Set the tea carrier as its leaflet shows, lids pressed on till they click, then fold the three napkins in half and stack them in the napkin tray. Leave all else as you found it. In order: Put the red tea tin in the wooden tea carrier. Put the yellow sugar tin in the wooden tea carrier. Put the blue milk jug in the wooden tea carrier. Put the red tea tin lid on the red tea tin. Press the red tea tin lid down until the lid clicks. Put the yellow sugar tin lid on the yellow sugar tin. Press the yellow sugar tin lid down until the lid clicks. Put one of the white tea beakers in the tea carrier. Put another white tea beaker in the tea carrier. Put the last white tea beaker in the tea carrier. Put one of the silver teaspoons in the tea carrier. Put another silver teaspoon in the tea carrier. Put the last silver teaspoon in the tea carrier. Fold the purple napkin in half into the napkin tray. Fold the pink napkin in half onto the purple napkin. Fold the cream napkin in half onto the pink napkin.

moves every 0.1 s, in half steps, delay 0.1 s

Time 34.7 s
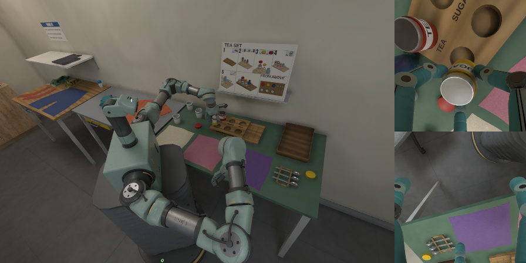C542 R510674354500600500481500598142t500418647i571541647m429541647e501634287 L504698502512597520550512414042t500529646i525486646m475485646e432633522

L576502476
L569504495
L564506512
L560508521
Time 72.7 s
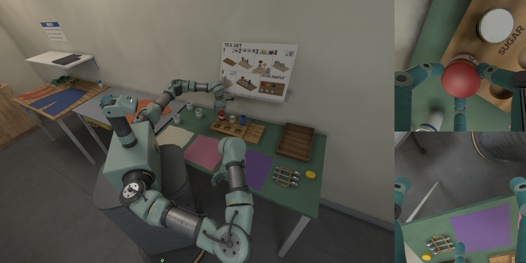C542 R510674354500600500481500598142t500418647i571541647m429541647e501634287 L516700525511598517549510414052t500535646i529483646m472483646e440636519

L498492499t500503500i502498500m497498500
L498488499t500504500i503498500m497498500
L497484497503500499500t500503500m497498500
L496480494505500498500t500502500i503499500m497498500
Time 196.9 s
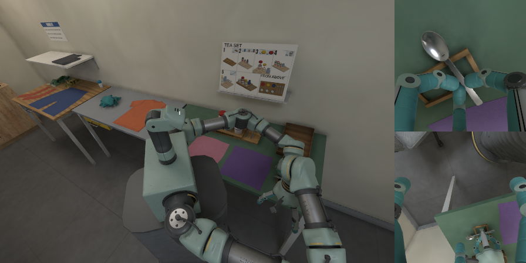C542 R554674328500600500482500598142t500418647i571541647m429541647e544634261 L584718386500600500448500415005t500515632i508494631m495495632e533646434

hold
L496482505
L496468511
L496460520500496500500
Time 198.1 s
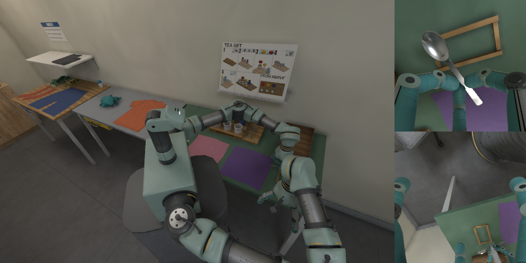C542 R554674328500600500482500598142t500418647i571541647m429541647e544634261 L583709401500600500471500404005t500515632i508494631m495495632e529641446

L497490568501464498500
L496490569500464500500
L496490569500466500500
L497490568500466500500e480510535
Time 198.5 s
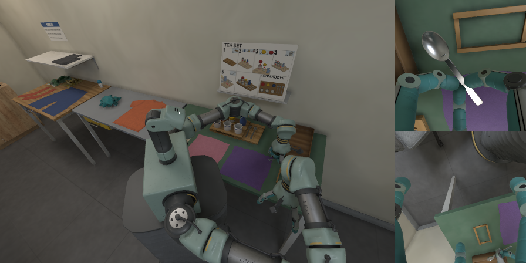C542 R554674328500600500482500598142t500418647i571541647m429541647e544634261 L583708413501600500492500400005t500515632i508494631m495495632e526640454

L497490568501464498500e481506533
L497490568500464500500e482508529
L495490567500464500500e483504528
L495490567500464500500e483502526
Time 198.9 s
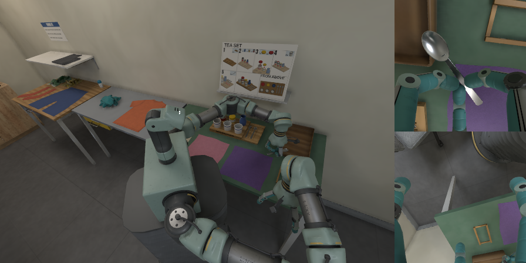C542 R554674328500600500482500598142t500418647i571541647m429541647e544634261 L583707425501600500513500401005t500515632i508494631m495495632e522641461

L492494565501464498500
L486498568501464498500
L481502566501466498500
L478504567500466500500
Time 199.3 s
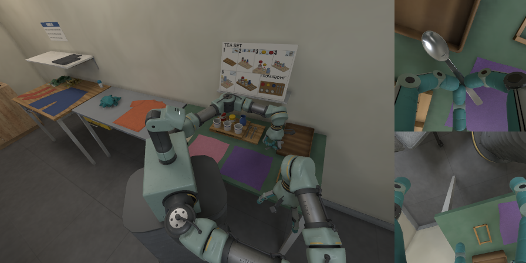C542 R554674328500600500482500598142t500418647i571541647m429541647e544634261 L582706436501600501534500406005t500515632i508494631m495495632e518641467

L476506566500466500500
L476506566500464500500
L477506564502464501500
L477506564502464501500
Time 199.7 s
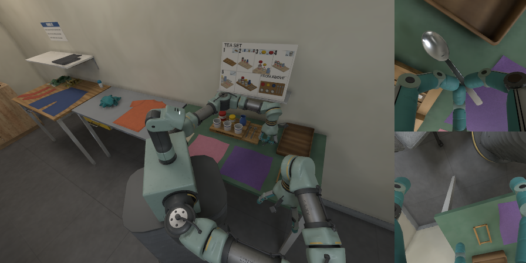C542 R554674328500600500482500598142t500418647i571541647m429541647e544634261 L579707448501600501553500415005t500515632i508494631m495495632e512642473

L477506564500464500500
L477506564500464500500
L477504564501466498500
L478504562501466498500
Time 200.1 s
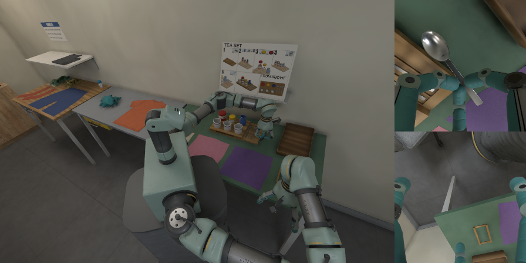C542 R554674328500600500482500598142t500418647i571541647m429541647e544634261 L575709459501600501570500428005t500515632i508494631m495495632e507643479

L477504558501468498500
L482506547500474500500
L487508538500480500500
L493512529
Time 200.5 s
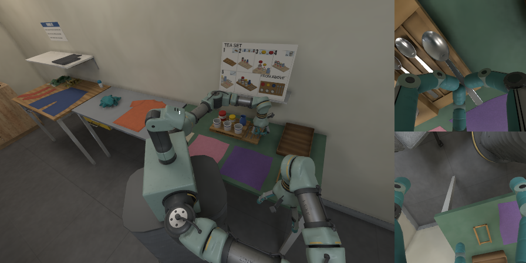C542 R554674328500600500482500598142t500418647i571541647m429541647e544634261 L571710469501600502582500443005t500515632i508494631m495495632e502644483

L495516524500494500500
L496520520
L498522516
L499520513
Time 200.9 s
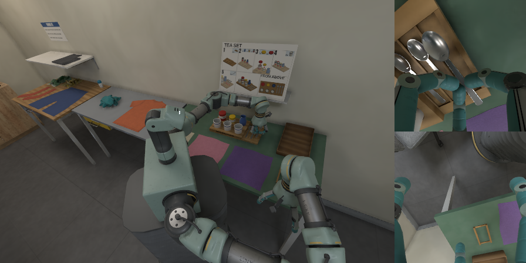C542 R554674328500600500482500598142t500418647i571541647m429541647e544634261 L571713474501600501585500447005t500515632i508494631m495495632e501646484

L499516508
L499512504
L499510502
L498510499
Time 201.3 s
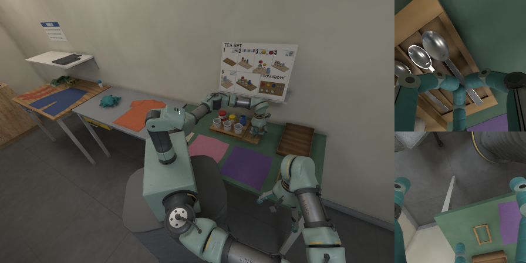C542 R554674328500600500482500598142t500418647i571541647m429541647e544634261 L571717476501600501585500447005t500515632i508494631m495495632e501648484

L498510499
hold
L498502499
hold
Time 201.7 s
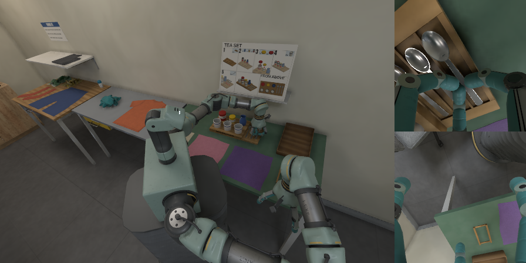C542 R554674328500600500482500598142t500418647i571541647m429541647e544634261 L571719476501600501585500447005t500515632i508494631m495495632e501649484

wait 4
L497496497
hold
hold
L499496497
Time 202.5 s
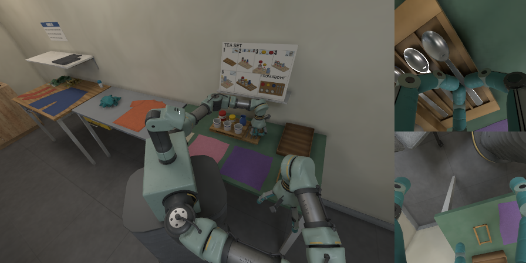C542 R554674328500600500482500598142t500418647i571541647m429541647e544634261 L571719476501600501585500447005t500515632i508494631m495495632e501649484

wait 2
Li498502499m502503498
Lt500498499i500501500m498501499
Lt500501500i505498501m492497500
Lt500502501i507497502m491496501
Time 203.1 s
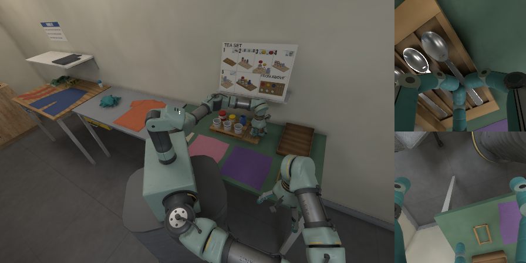C542 R554674328500600500482500598142t500418647i571541647m429541647e544634261 L571719476501600501585500447006t500515632i508494631m494495632e501649484

Li507497501m491496501
Li503499501m495498501
Lt500501500i501500500m498499500
hold
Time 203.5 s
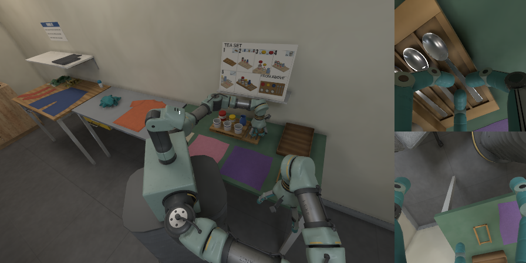C542 R554674328500600500482500598142t500418647i571541647m429541647e544634261 L571719476501600501585500447019t500517633i515491633m485491632e501649484

Lm501500500
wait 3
L497488497
L496476494
L491468490
L487464484
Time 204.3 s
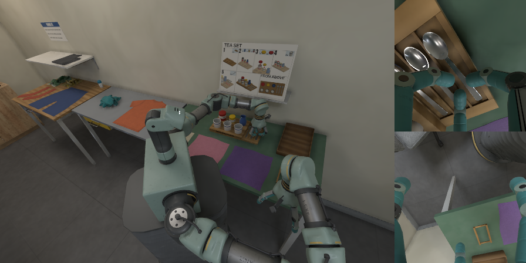C542 R554674328500600500482500598142t500418647i571541647m429541647e544634261 L571718475501600501585500447018t500517633i515491633m485491633e501648484

L482458476
L476454463
L470452452
L466452444
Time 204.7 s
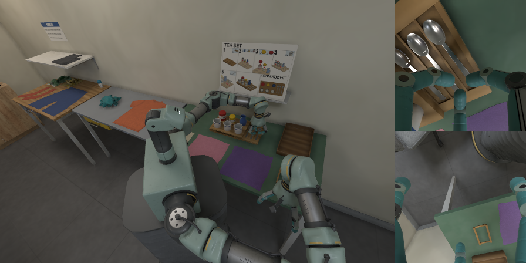C542 R554674328500600500482500598142t500418647i571541647m429541647e544634261 L569712472501600502585500447018t500517633i515491633m485491633e499645485

L463456434500502500500
L463460425
L463464419499504502500
L462464416
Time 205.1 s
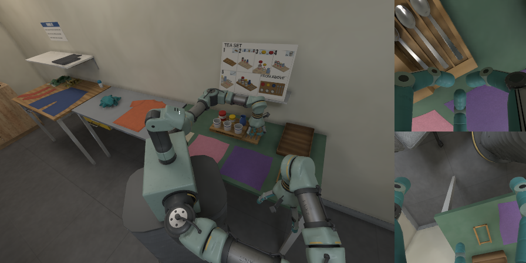C542 R554674328500600500482500598142t500418647i571541647m429541647e544634261 L563704461501600502584500447018t500517633i515491633m485491633e497641487

L462464416497504501500
L462466416497504501500
L465466420
L465468424499504502500
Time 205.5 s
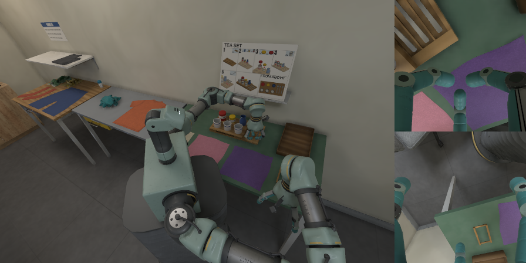C542 R554674328500600500482500598142t500418647i571541647m429541647e544634261 L557699447501600501583500445018t500517633i515491633m485491633e498639486

L468472434
L474476445
L484484464
hold
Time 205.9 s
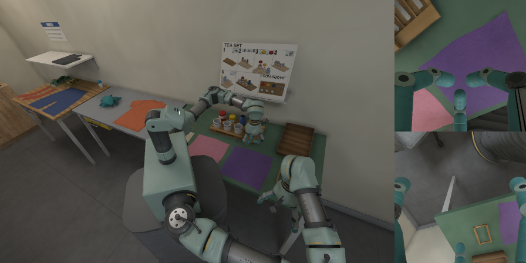C542 R554674328500600500482500598142t500418647i571541647m429541647e544634261 L552694435500600501582500443018t500517633i515491633m485491633e501636484

L495496496
hold
hold
Lt500502502i502499502m498499502
Lt500516511i514492511m486492511
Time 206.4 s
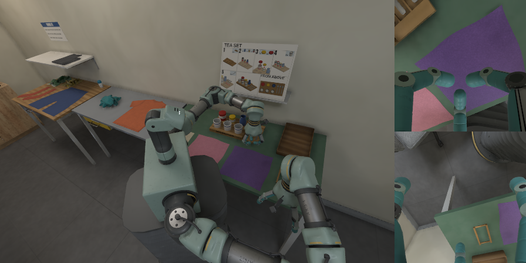C542 R554674328500600500482500598142t500418647i571541647m429541647e544634261 L551693433500600501582500443018t500517633i515491633m485491633e501636483

Lt500537516i534480517m465480517
Lt500555511i548472511m452473511
Lt500546503i542476502m458476502
Lt500528497
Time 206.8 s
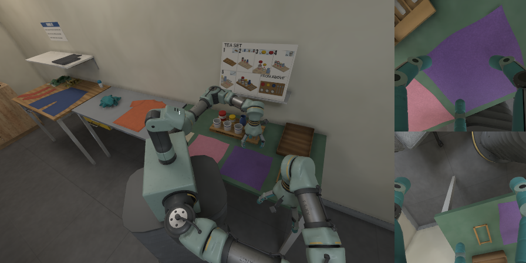C542 R554674328500600500482500598142t500418647i571541647m429541647e544634261 L551693433500600501582500443110t500564650i554469650m446469650e501636483

hold
hold
hold
B501498503
